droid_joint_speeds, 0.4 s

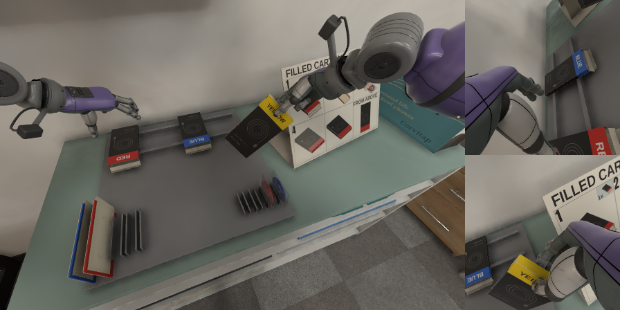R joints 98 83 -66 125 72 -60 99, 489 -255 213, 16 64 -75, 78 -55 -30, 8, tips 15 35 124, 23 58 125, 7 59 125, -10 43 56. L joints 95 43 -61 83 86 -56 -45, 640 147 160, 33 0 -94, -33 94 -12, 96, tips 15 11 123, 24 -104 125, 7 -104 125, -10 -40 66. Torso joints 411. Base. Head -19 49. Camera 167 -25 488, 62 -21 -76, -32 -95 0

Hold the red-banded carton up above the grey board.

[0.26, 0.02, 0.24, -0.33, 0.49, -0.44, -1.16, 1.00, 0.000, 0.000, 0.000, 0.000, 0.000, 0.000, 0.000, 0.000, 0.000, 0.000, 0.000, 0.000, 0.00, -0.18, -0.07, -0.60, 0.45, -0.40, -1.02, 0.00, 0.000, 0.000, 0.000, 0.000, 0.000, 0.000, 0.000, 0.000, 0.000, 0.000, 0.000, 0.000, 0.000, 0.000, 0.000, 0.000, 0.00, 0.00]
